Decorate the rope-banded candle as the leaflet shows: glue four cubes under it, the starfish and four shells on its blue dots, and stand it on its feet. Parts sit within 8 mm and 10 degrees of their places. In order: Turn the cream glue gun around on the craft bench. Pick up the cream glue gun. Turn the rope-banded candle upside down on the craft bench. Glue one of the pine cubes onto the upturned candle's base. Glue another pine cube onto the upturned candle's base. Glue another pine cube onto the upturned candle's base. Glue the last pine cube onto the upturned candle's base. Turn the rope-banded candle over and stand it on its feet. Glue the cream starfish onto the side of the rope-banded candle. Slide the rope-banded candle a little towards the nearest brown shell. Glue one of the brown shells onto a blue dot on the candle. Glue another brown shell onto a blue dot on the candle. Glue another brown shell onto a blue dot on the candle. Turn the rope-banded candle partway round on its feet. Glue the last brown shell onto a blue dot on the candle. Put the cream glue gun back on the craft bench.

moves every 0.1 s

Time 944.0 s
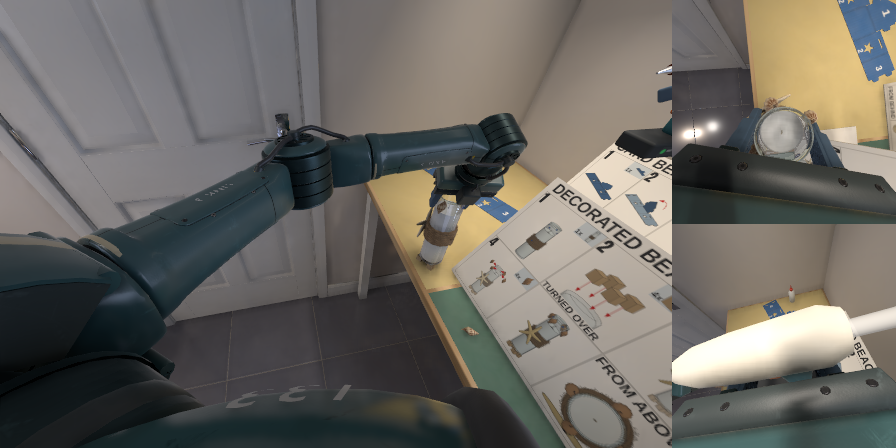C544 R637539366489561579598495518055e608520257 L562599366505590542599500489058e487551325

hold
hold
L499499500500500500493
L499499500500500500504
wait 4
L500491500500501500500
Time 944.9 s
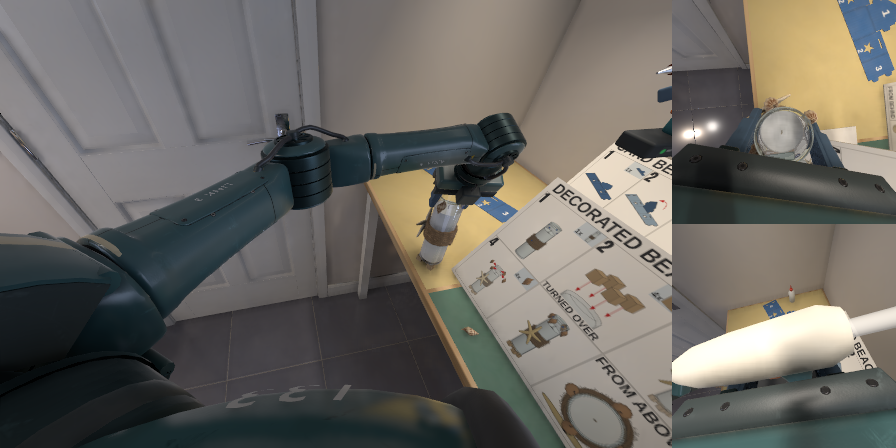C544 R637539366489561579598495518055e608519257 L562599366505590542599500489058e486551325

L501483500500504500500
L502481499500511500500
L501486498500518500500
L501493499500521500500
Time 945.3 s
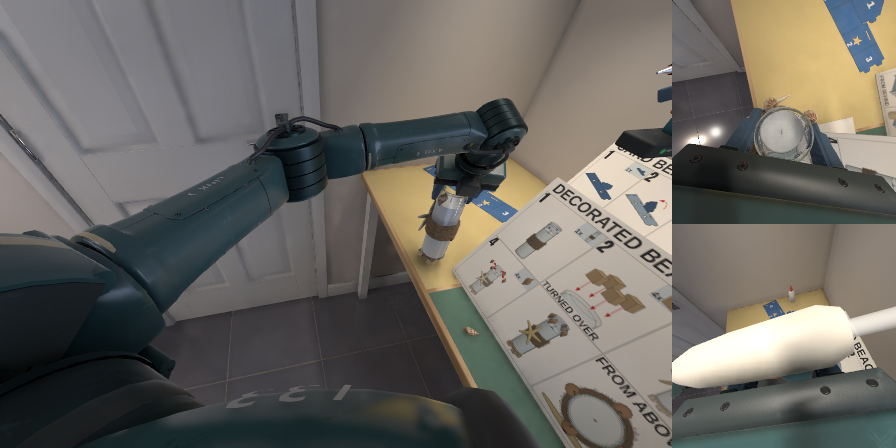C544 R637539366489561579598495518055e608519257 L563593366511591541597500474058e483549327

L501496499500522500500
L502499498500523500500
L502498498500523500500
L501497499499522500500
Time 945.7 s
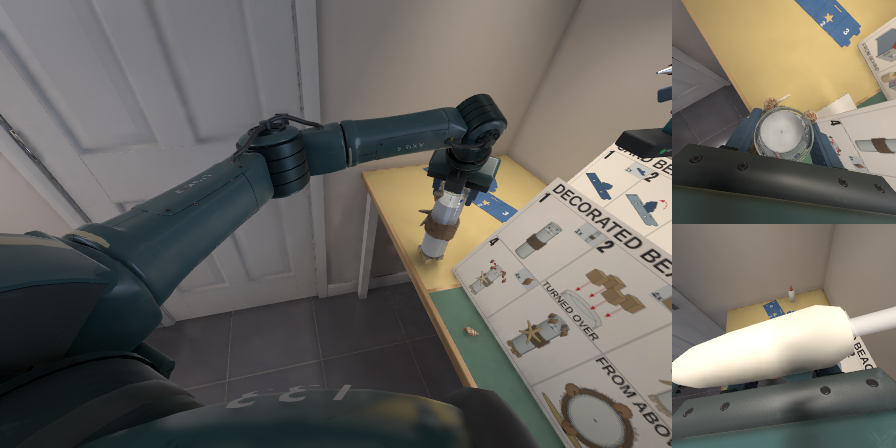C544 R637540366489561579598495518055e608519256 L564593366523591535583500444058e478550329

L501497498499522500500
L500497498500522500500
L500497498500523500500
L500498498500522500500
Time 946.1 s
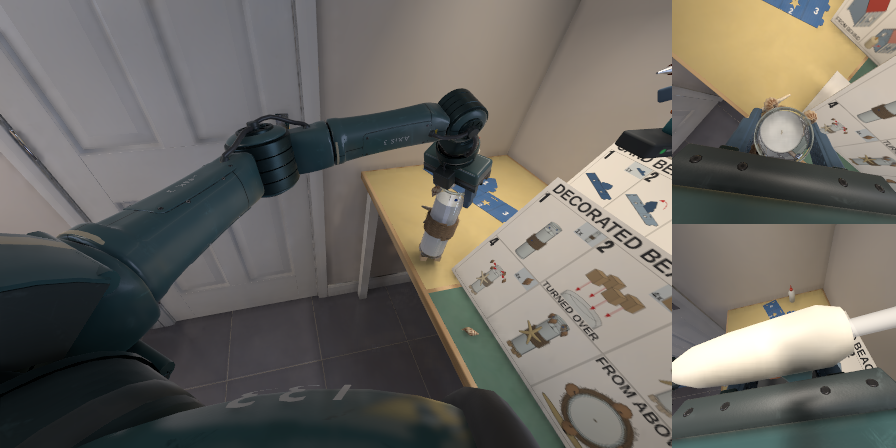C544 R637540366489561579598495518055e608519256 L564593365533591525560500420058e474550331

L501501498500521500500
L500507498500515500500
L500509499500509500500
L499506499
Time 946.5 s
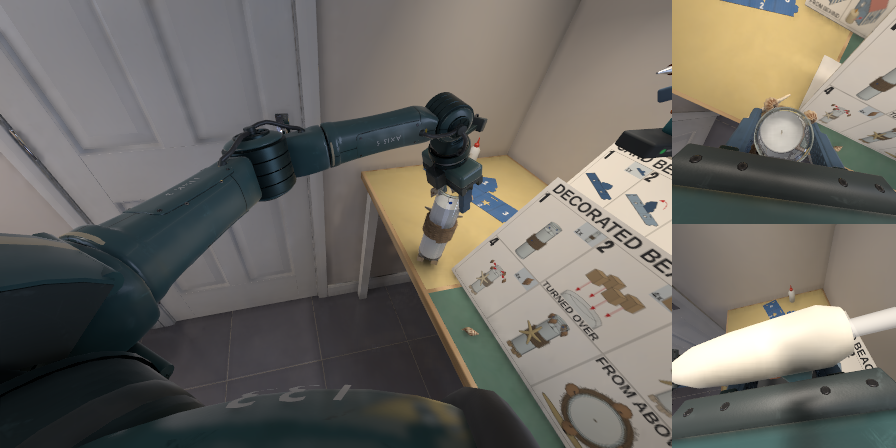C544 R637540366489561579598495518055e608519256 L564596365538591517541500409058e472553331

L499501499
L499498498500500500500
hold
hold
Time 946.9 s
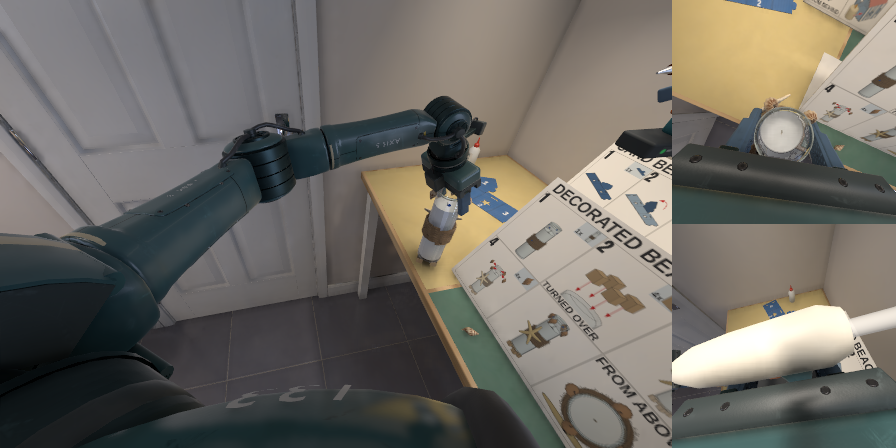C544 R637540366489561579598495518055e608519256 L564597365538591517540500408058e472553331

L500499500
L500501500
L500502499
L499502499
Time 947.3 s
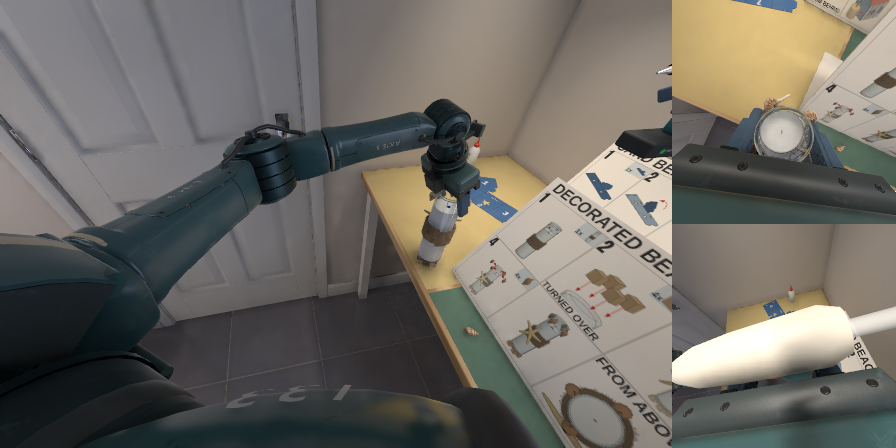C544 R637540366489561579598495518055e608519256 L564598365538591517540500408058e473554331

L499502499
L499502500
L499498499
hold
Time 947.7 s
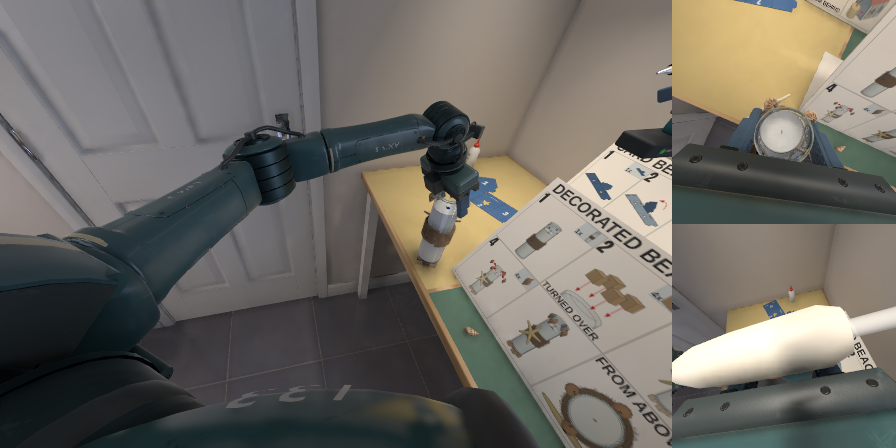C544 R637540366489561579598495518055e608519256 L564598365538591517540500408058e472554331

hold
hold
hold
hold
L500499500500500500522
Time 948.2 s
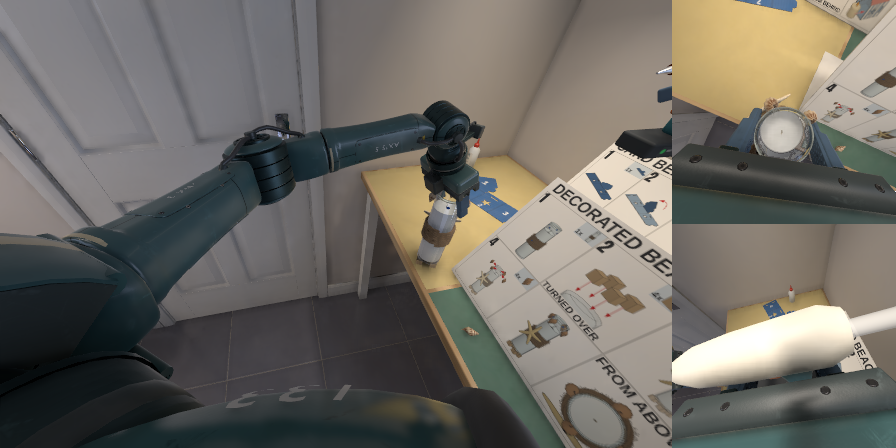C544 R637540366489561579598495518055e608520256 L564598365538591517540500408059e472554331

hold
hold
hold
L499498500
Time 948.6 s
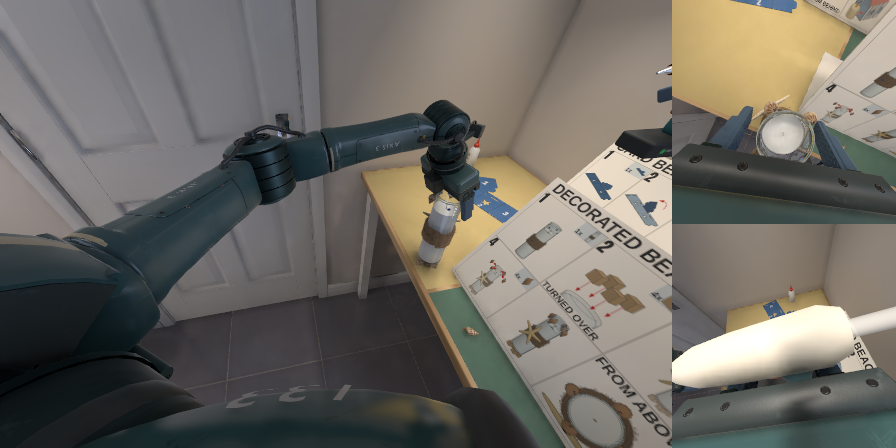C544 R637540366489561579598495518055e608520257 L564598365538591517540500408080e472554331

L499487499
L500476499
L500471500
L500471499500501500500
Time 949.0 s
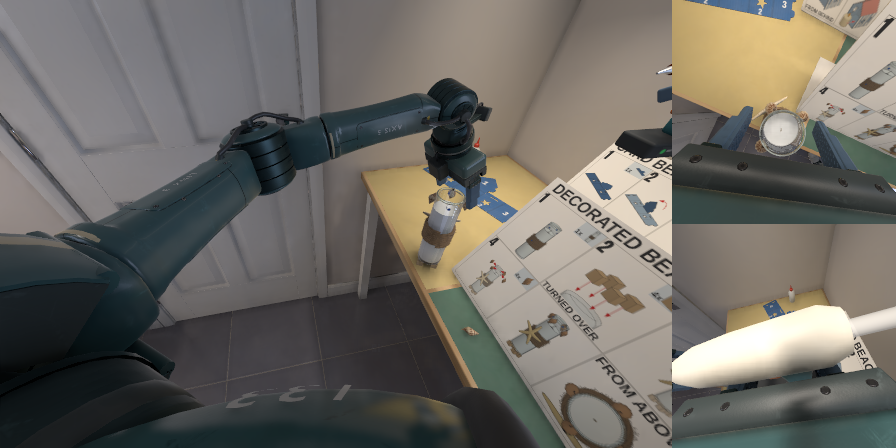C544 R637539366489561579598495518055e608520257 L564588365538591517540500408080e473550331

L501470497500503499500
L504473489500506499497
L507485471500512499500
L510499456501517498493
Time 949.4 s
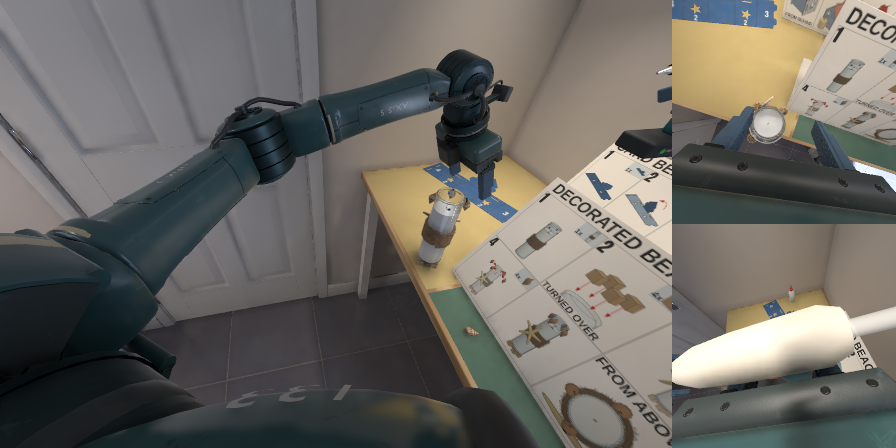C544 R637540366489561579598495518055e608520257 L566580357542590512528500404073e473546332

L509515450500519498500
L507525451499518499493
L505533453498518499500
L503535457498517499494
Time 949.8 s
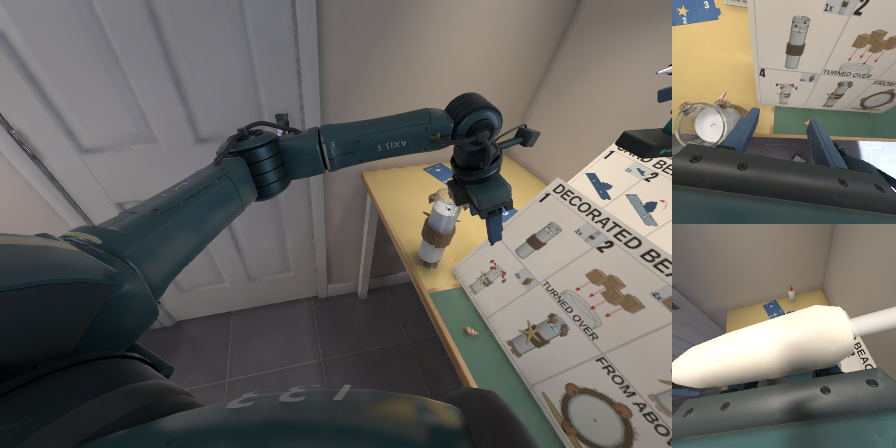C544 R637540366489561579598495518055e608520257 L569591336545589500502499400059e470553331

L501539459498517499500
L501541462499517499494
L501543465499517498500
L501545468499516497500
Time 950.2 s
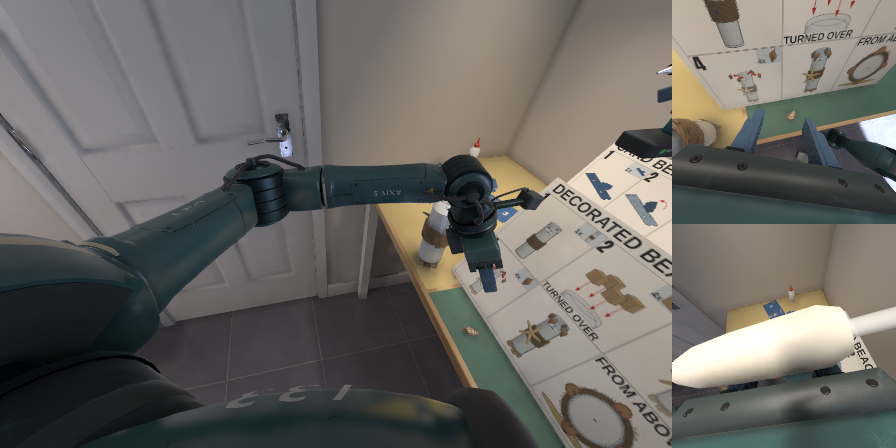C544 R637539366489561579598495518055e608519257 L570608321545588487477497403051e470563329

L501547473499515497500
L501548478499515496500
L501546484500513495500
L500542490501510496500
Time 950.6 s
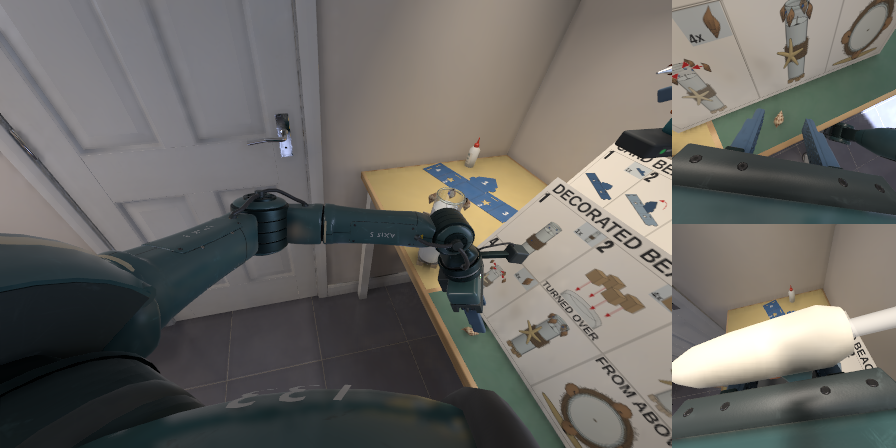C544 R637539366489561579598495518055e608519257 L570628312547585477458499409051e469575325

L500533496
L500523499
L500512500500500500500
hold
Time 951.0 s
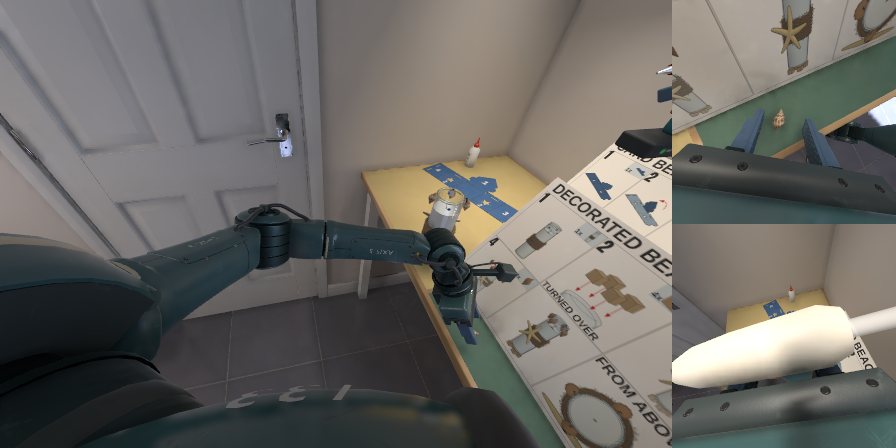C544 R637539366489561579598495518055e608519257 L571637312547585477456500410051e470580322

hold
hold
L500501501
L501503501500501500500
L501504501
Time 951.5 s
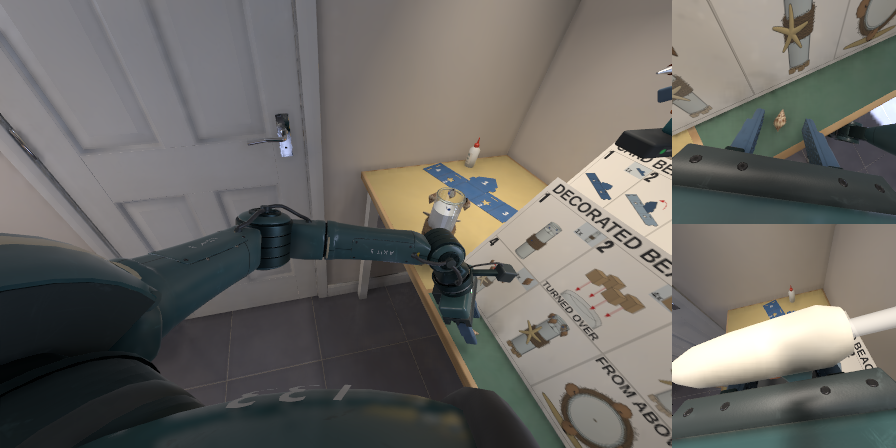C544 R637539366489561579598495518055e608520257 L571637312547585476455500411051e470580322

L501505501500501499481
L501505501500501499500
L502505500500501500500
L502505500500501500500
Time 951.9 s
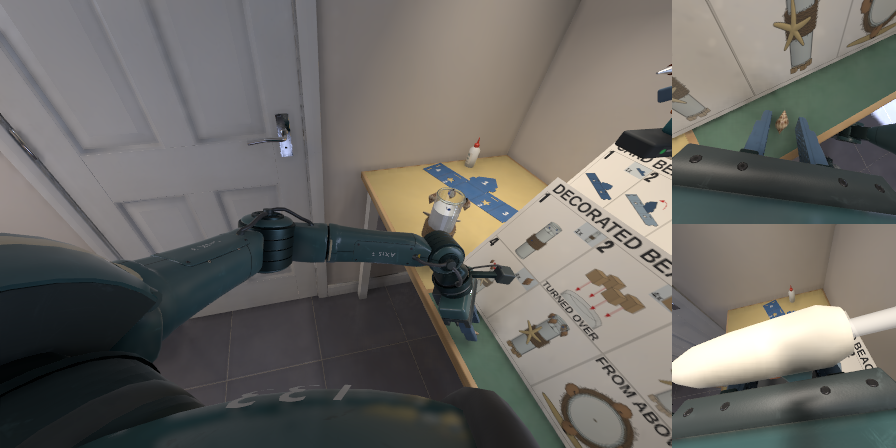C544 R637539366489561579598495518055e608519257 L572639313547585475454500411032e471581321

L500506501
L500505500
L500505500
L500505500
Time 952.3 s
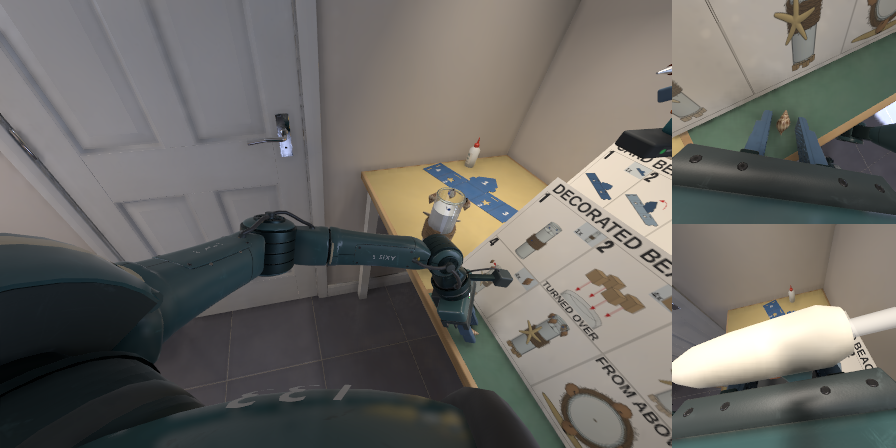C544 R637539366489561579598495518055e608519257 L572642313547585475453500412032e472582320

L500505500
L500505499
L500500500
hold
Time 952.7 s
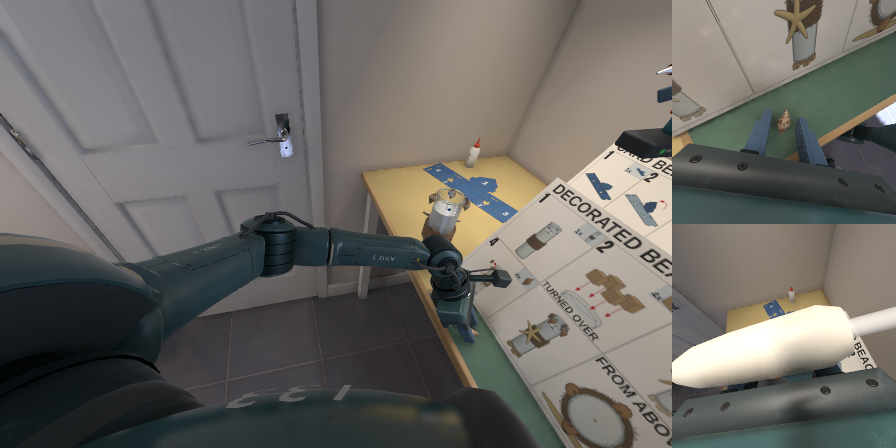C544 R637539366489561579598495518055e608519257 L572642313547585475453500412032e472582320

hold
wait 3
L500499499
L500498499
hold
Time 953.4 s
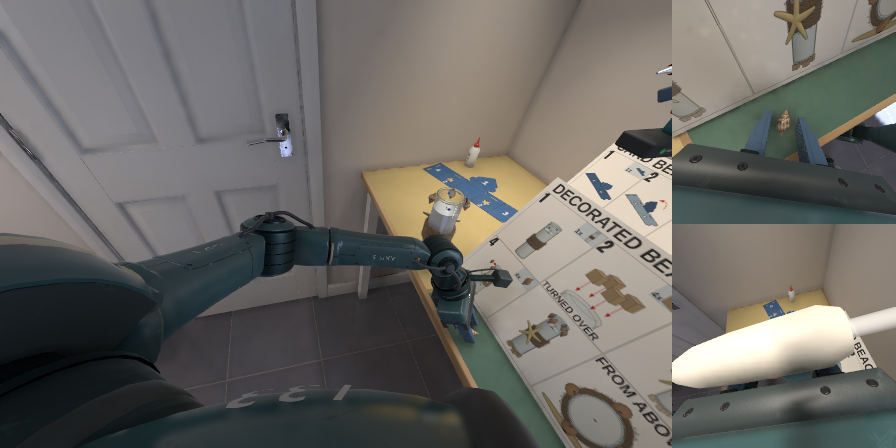C544 R637539366489561579598495518055e608520257 L572642313547585475453500411032e472582320

L500498500500500500480
hold
hold
hold
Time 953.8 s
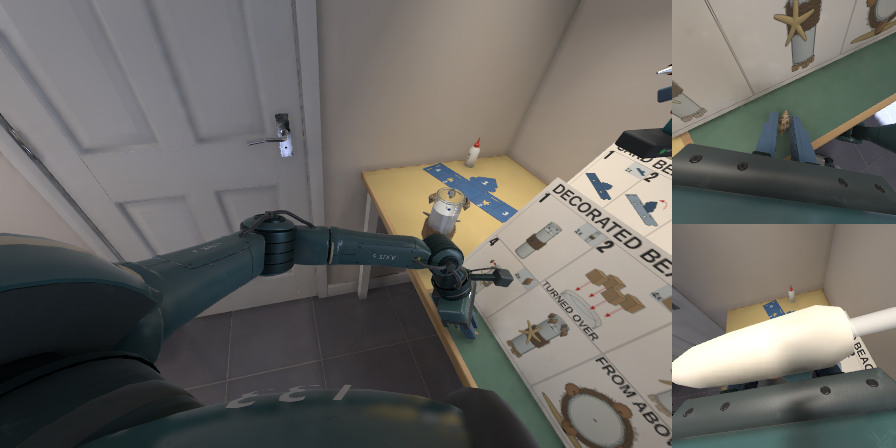C544 R637539366489561579598495518055e608519257 L572641313547585475453500411016e472582320

hold
hold
L499489500501501500496
L499478501503502501500
L499475503510506504500
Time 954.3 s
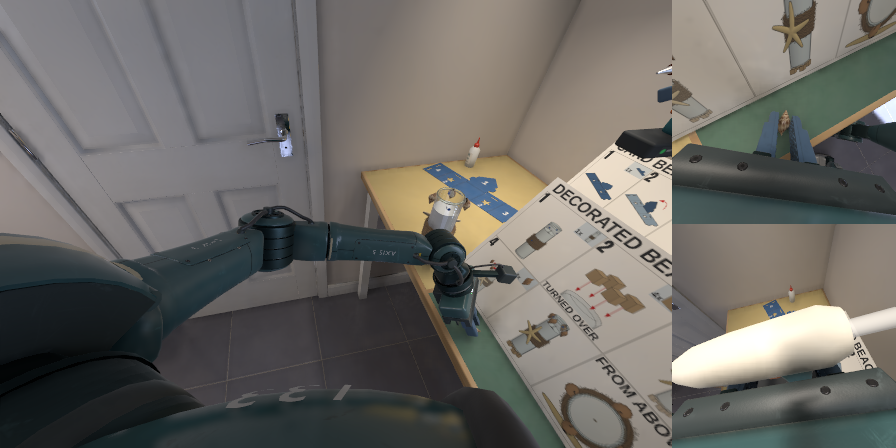C544 R637539366489561579598495518055e608519257 L572637313546585476452502412016e472579322

L497479505517511507500
L496479508522515509500
L495478512523516511500
L494478514524517511500
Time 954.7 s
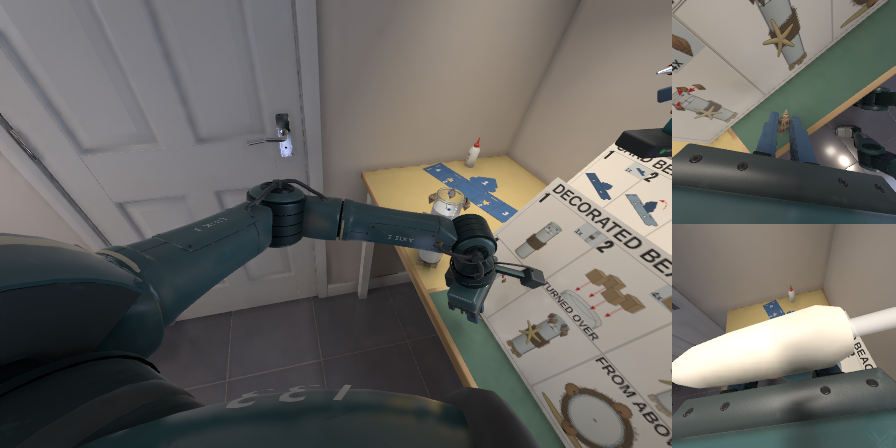C544 R637539366489561579598495518055e608520257 L570628316533594495435518426016e477568325

L494478515524517511500
L494478516525516511500
L495478516525516510500
L495478517524516510500
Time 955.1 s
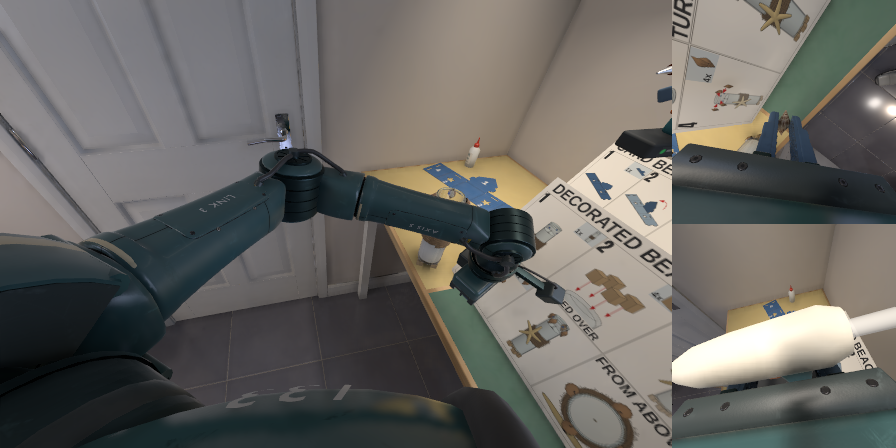C544 R637539366489561579598495518055e608520257 L568619323520595524417529453016e484556326

L495477517524516511500
L496476517524516511500
L497476515524517510500
L497475515524516510500
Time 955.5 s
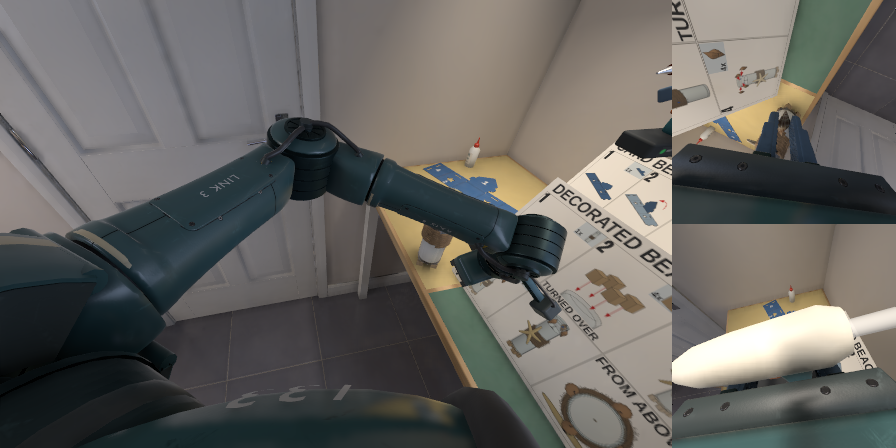C544 R637539366489561579598495518055e608520257 L566609330516584551405527485016e488545325

L497474515524516510500
L497474515524516510500
L498474514525516510500
L499474512524516511500
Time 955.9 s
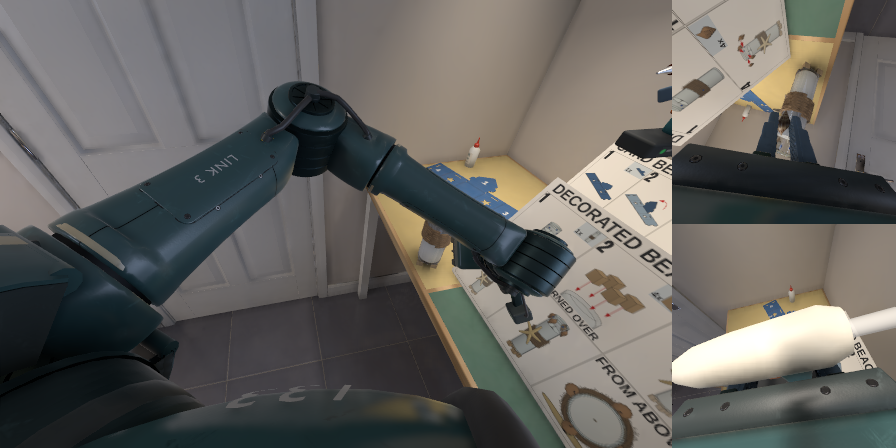C544 R637539366489561579598495518055e608520257 L565599336520564574402512515016e490535324

L499475511523515510500
L499479509519512508500
L499485507514509506500
L500492503507505503500
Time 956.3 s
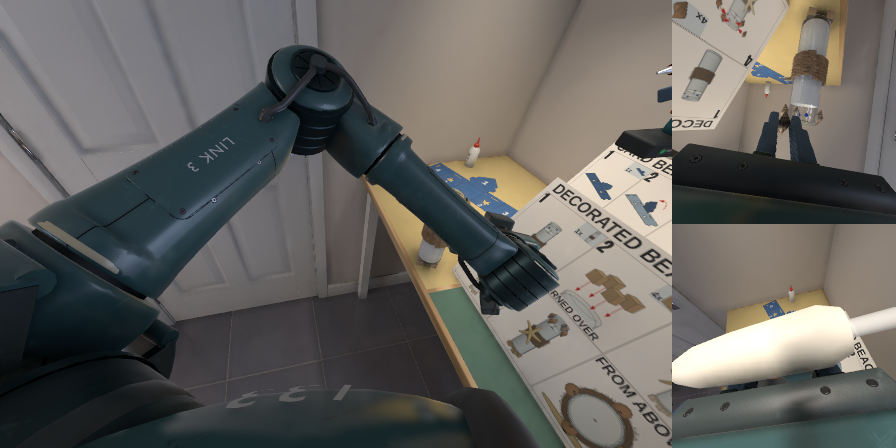C544 R637539366489561579598495518055e608520257 L564590340528544585406493534016e491528322

L500497501
hold
hold
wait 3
L499501500
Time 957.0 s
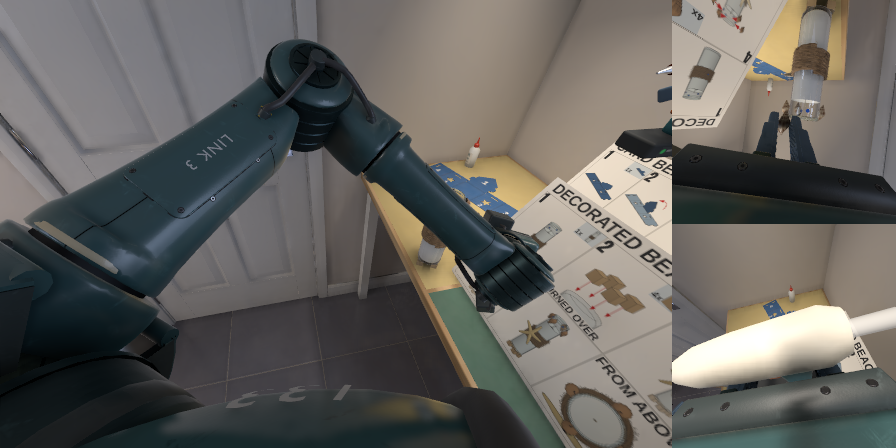C544 R637539366489561579598495518055e608519257 L564589340529543586407492536016e490527322

hold
hold
hold
L490498506500497500500
L481497512500494500500
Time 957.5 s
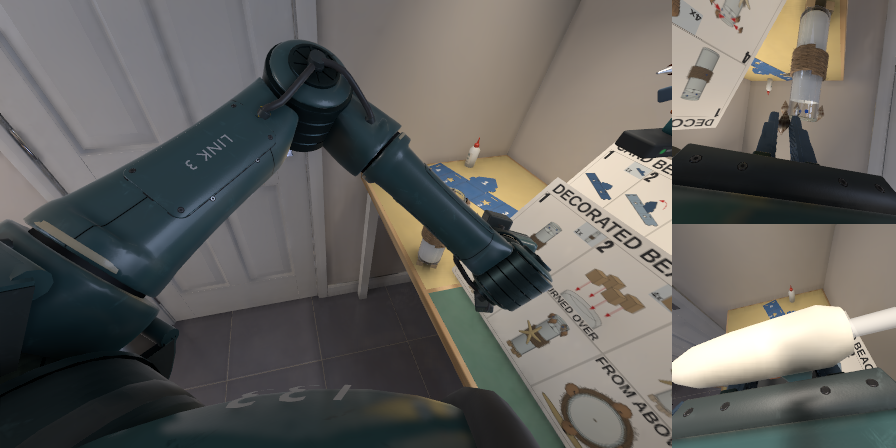C544 R637539366489561579598495518055e608519257 L563589341528543586406492534016e490527322

L479496515500495500500
L485497514
L492498509501499500500
L497499504
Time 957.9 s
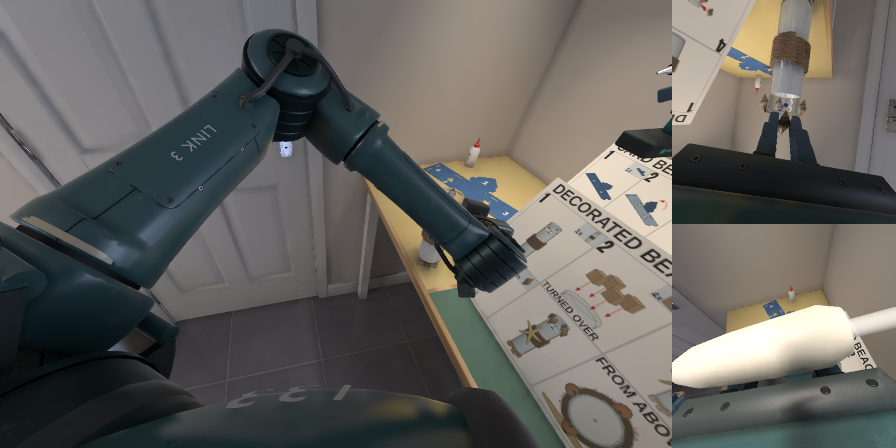C544 R637539366489561579598495518055e608520257 L557588347524543587405492530016e485526325

hold
hold
hold
hold
R484499501500496500500 L497489492
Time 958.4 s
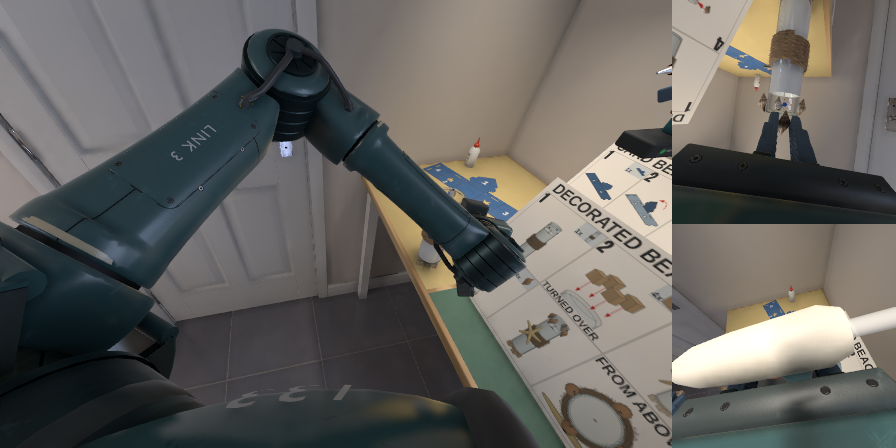C544 R637540366489561579598495518055e608519257 L556588347523542588405492529016e485525325

R467499504500492500500 L493479485499500500500
R454499505500490500500 L489472484
R449500505500488500500 L487470486
R447502506500487501500 L486469490
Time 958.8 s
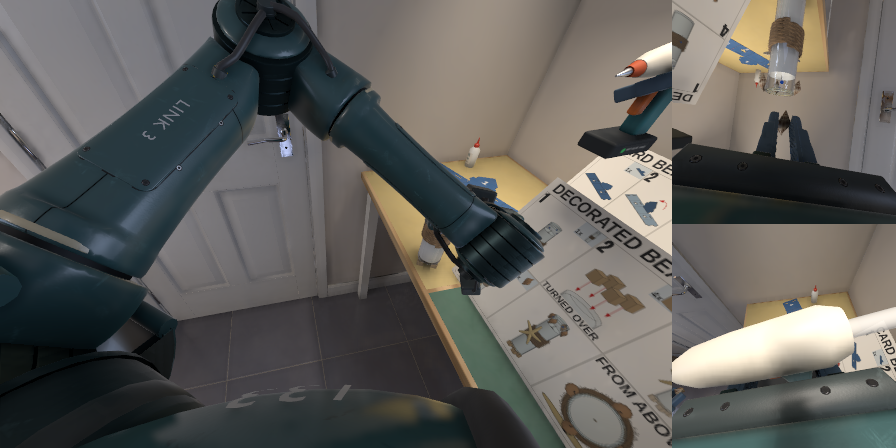C544 R617540368476561576594495534055e610517254 L552576340524543587405492530016e481518324

R447503506500487501500 L486469492500499500500
R447504506500487500500 L486468496
R446505506500486500500 L488468499
R447507505500485500500 L491470503
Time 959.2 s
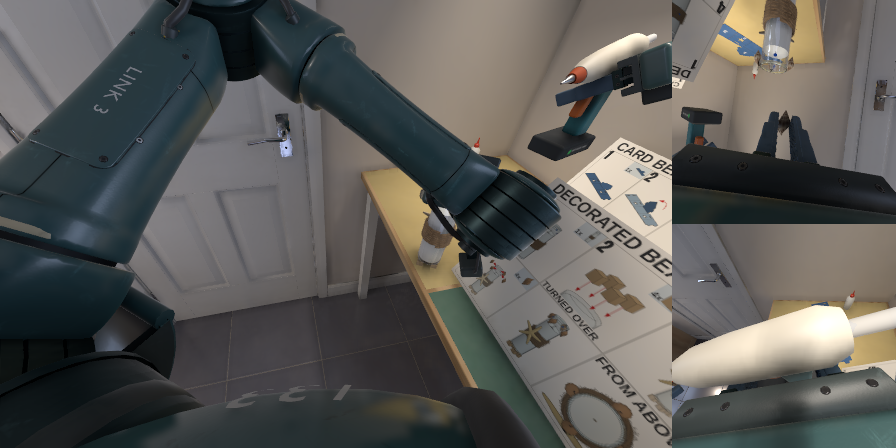C544 R595542371462561570586495552055e607518257 L546563339523543587405492529016e474510324

R448508505501484501500e488504514 L495475506
R449511505501483501500 L499485505
R449514505500484500500
R451518505500487500500
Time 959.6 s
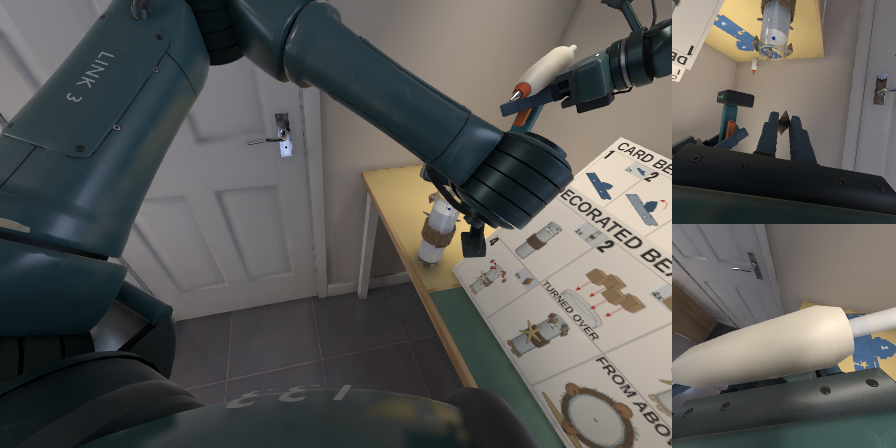C544 R573548373446560559571495570055e602521264 L546557341523543587405492529016e470506323

R456523505500491500500
R468527504500495500500
R480528502 L500500499
R491524500
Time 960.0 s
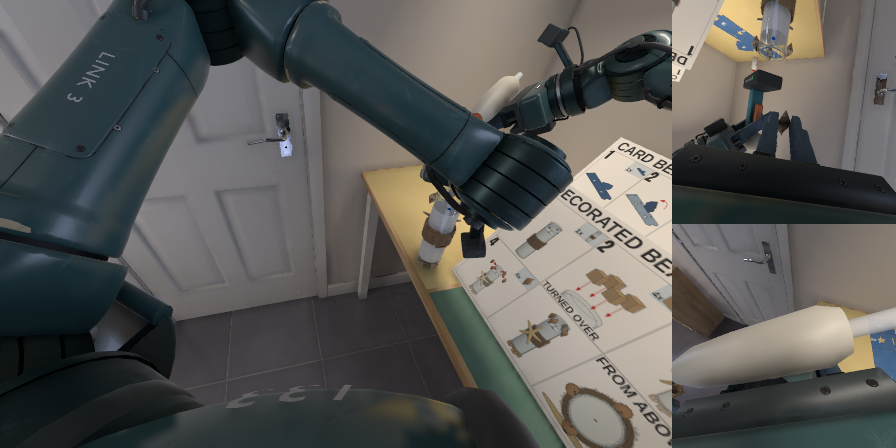C544 R561559374442560556567495574055e598526268 L546557341523543587405492529016e470506323

R498518499
R501512500
R500508500
hold
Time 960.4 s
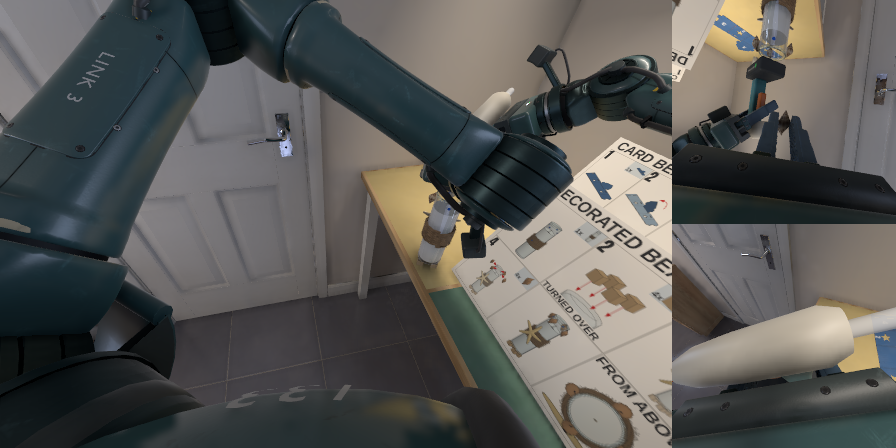C544 R560565375442560556567495574055e599529268 L546557341523543587405492529016e470506323

R500500499
hold
hold
R501501500500500500506 L500500505498500500500
R502503500 L500500509497500501500
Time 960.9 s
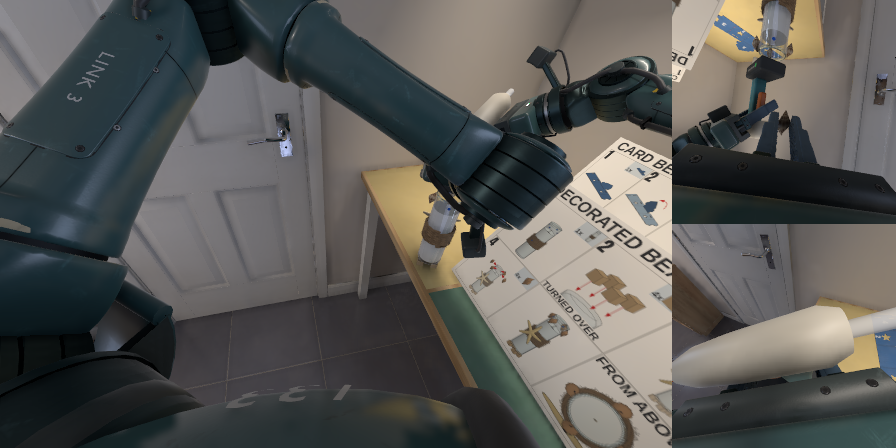C544 R561565375442560556567495574054e599530268 L546557341523544587405492529015e470506323

R502504501 L500500507
R502503501 L500500503499500500500
L500500500
R500500500
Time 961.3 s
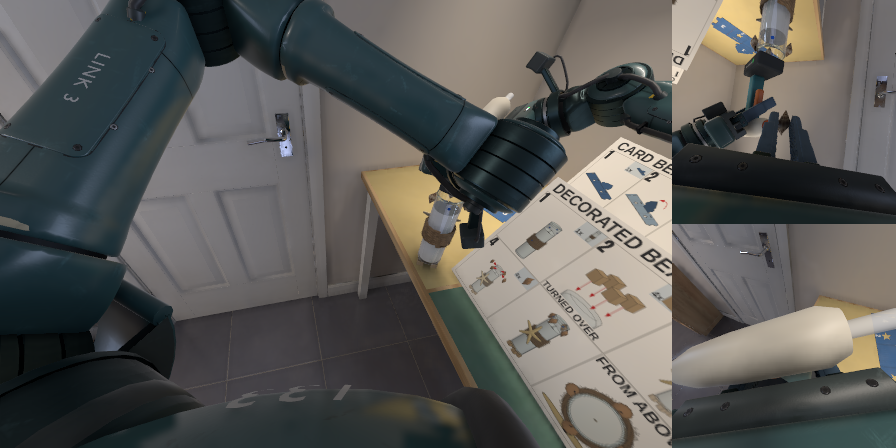C544 R561567375442560556567495574053e599531269 L546557343523546586405492529016e468507324

R500499500500500500490
hold
hold
hold
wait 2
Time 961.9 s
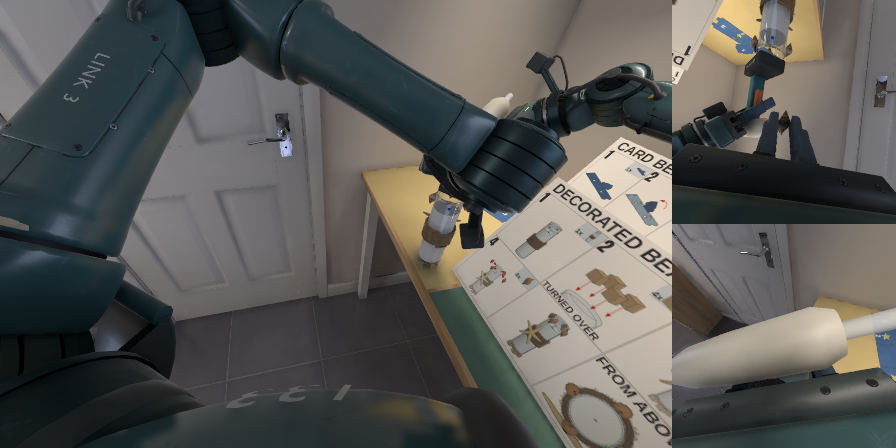C544 R561567375442560556567495574047e599531269 L546557343523546586405492529016e468507324

R500501499500500500508
R500502499
R500504499499500500508
R500503499
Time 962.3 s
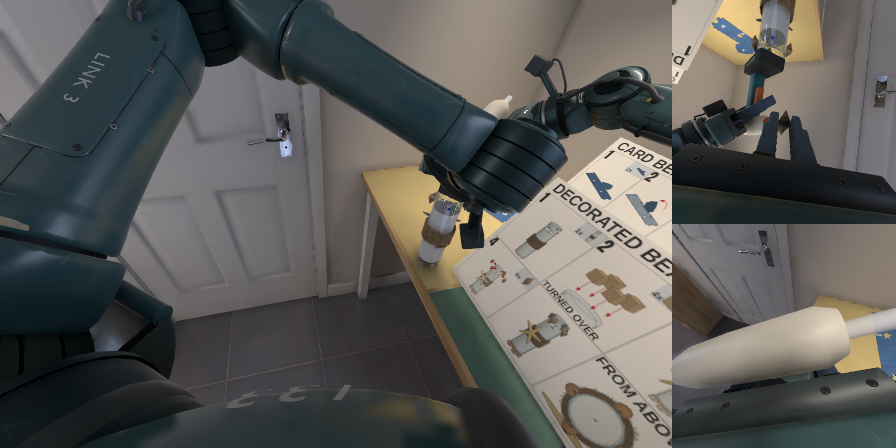C544 R561568375442560555567496574050e599531269 L546557343523546586405492529016e468507324

R499502499500500500508
R500502500
R500502500500500500508
R500502500
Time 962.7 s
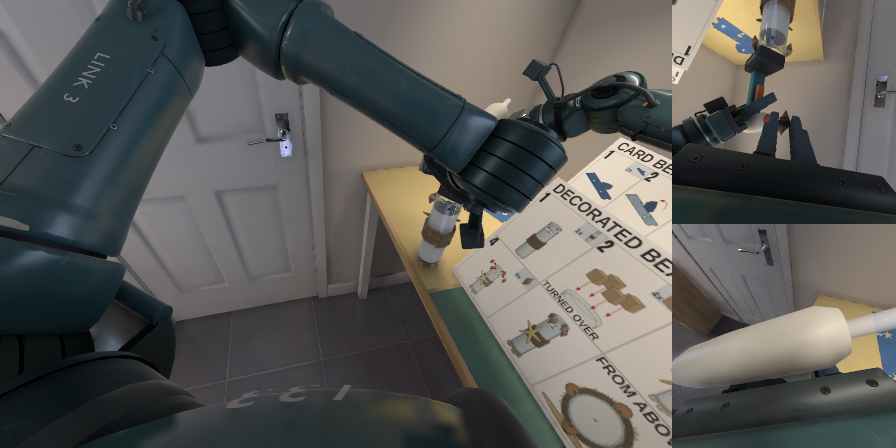C544 R561569375442560556567495574052e599532269 L546557343523546586405492529016e468507324

R500502499500500500508
R500502499
R500499500500500500508
hold
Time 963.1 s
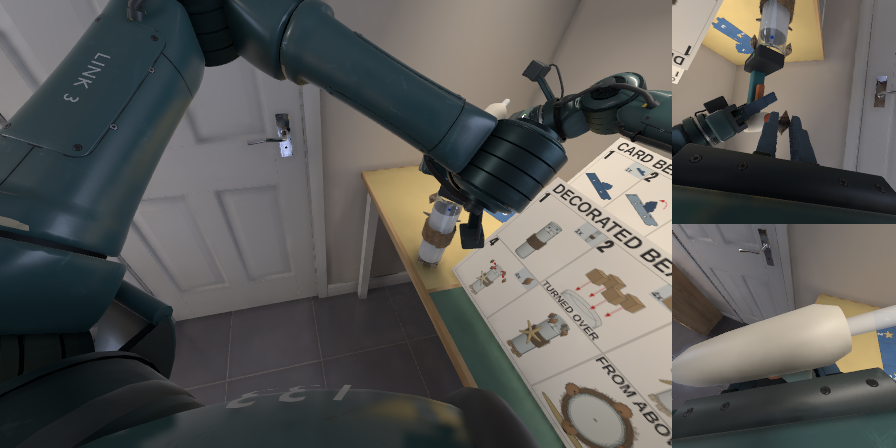C544 R561569375442560555567496574053e599532269 L546557343523546586405492529016e469507324

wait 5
R501500500
hold
hold
hold
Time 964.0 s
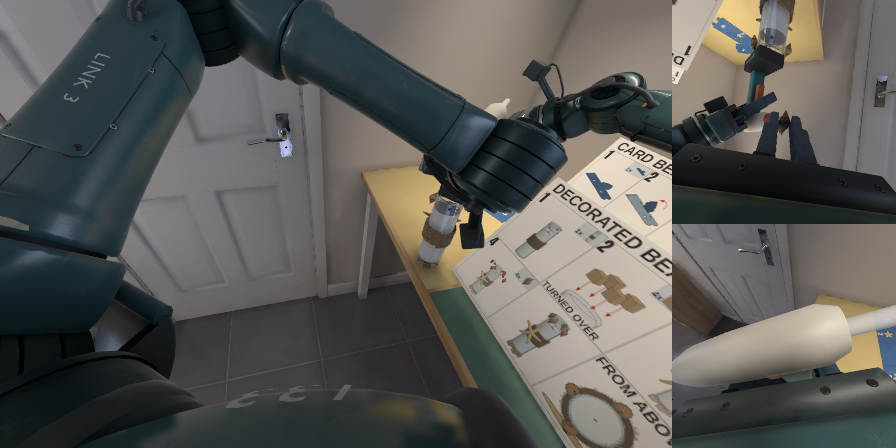C544 R561569375442560555567496574053e599532269 L546557343523546586405492529016e469507324

R500501499 L501514497
R500502499 L503530494
L507542494501500500500
L510546496
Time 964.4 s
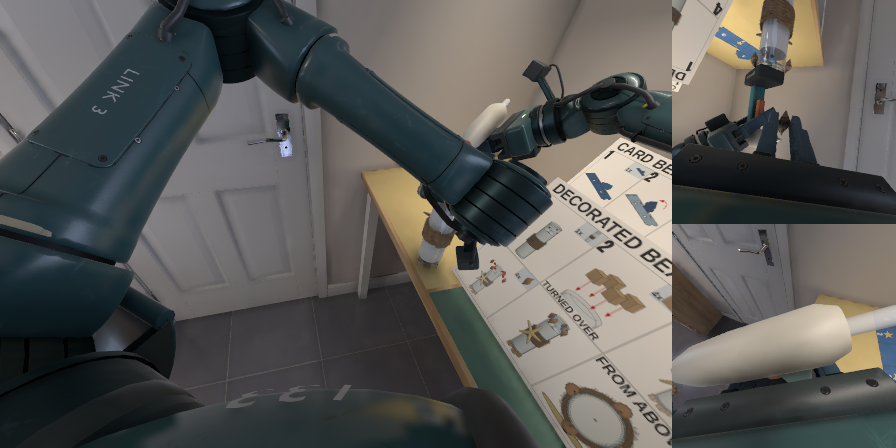C544 R561569375442560556567495574053e600532269 L547568342523545586405492529015e474512325

L513548500
R500502500 L514548504
L515545511
L516539517
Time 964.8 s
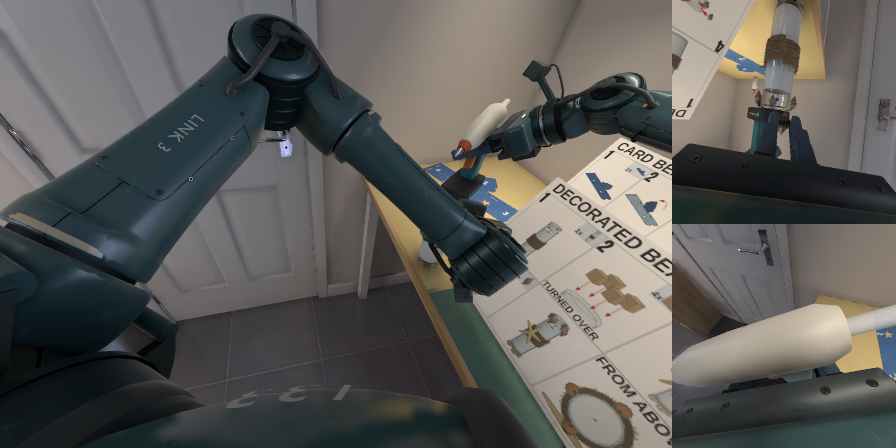C544 R561569375442560556567495574053e599532269 L553588343522545586404492529015e483524325

L513526521
L509513521
L505504515
L503500508
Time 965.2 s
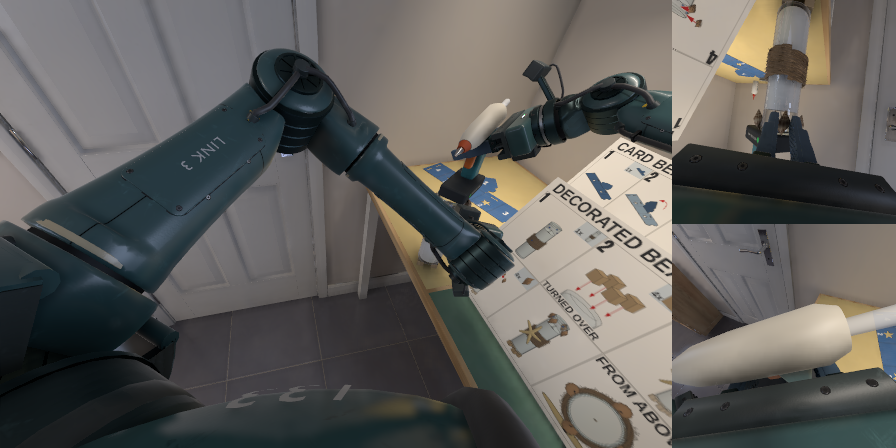C544 R561569375442560556567495574053e600532269 L557595351522545586405492529016e486530325

L502499504
L501499504
L500500503
L500500502
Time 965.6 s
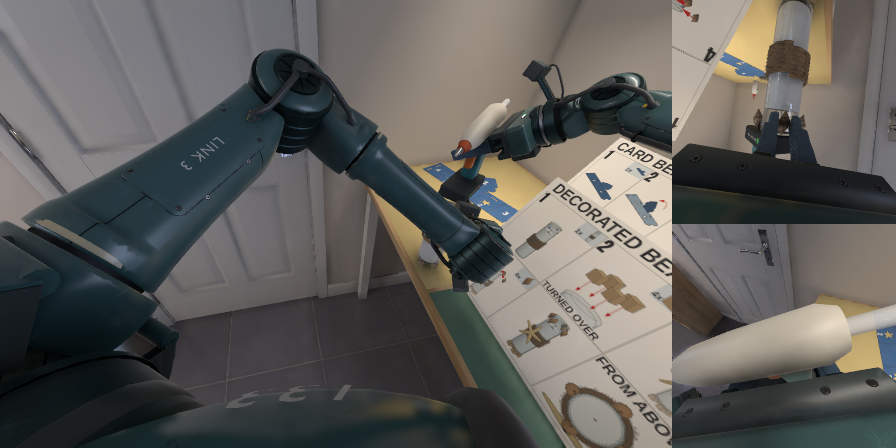C544 R561569375442560556567495574053e599532269 L558595353522545586405492529016e485530326

L501500501
hold
hold
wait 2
L500500501
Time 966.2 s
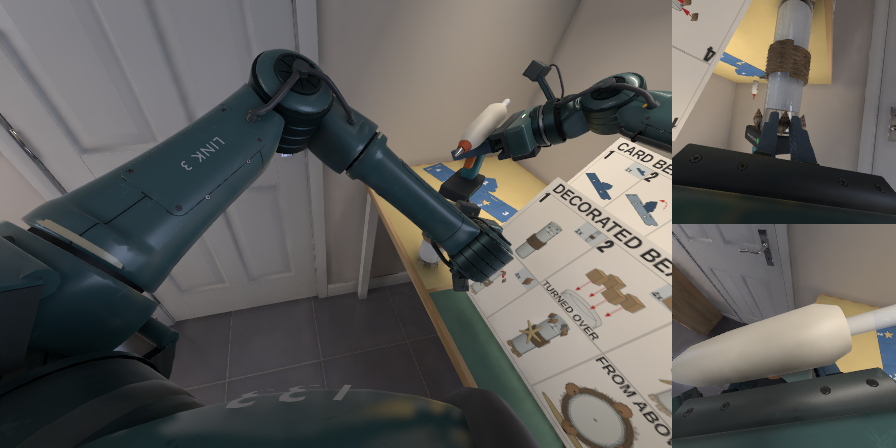C544 R561569375442560556567495574053e599532269 L558595353523545586405492529016e485530326

hold
hold
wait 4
L501501501
hold
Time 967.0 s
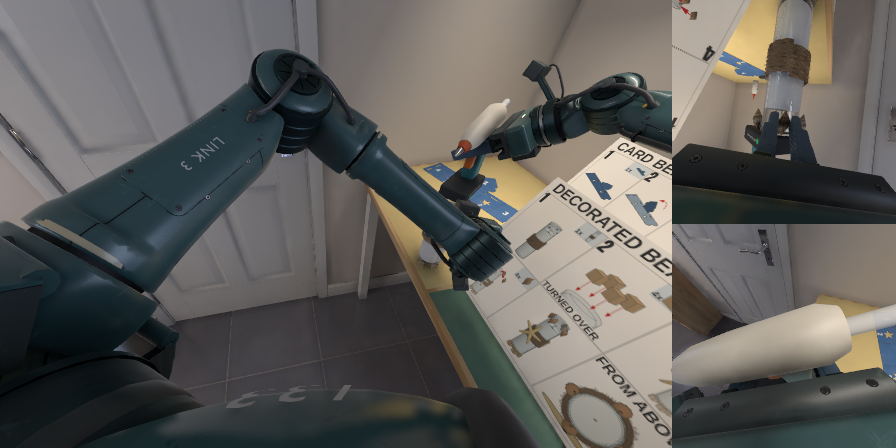C544 R561569375442560556567495574054e600532269 L558595353523545586405492529016e485530326

hold
hold
L500500501
hold
R500502500500500500508
hold
hold
hold
hold
hold
hold
L501500501
hold
hold
L500500501
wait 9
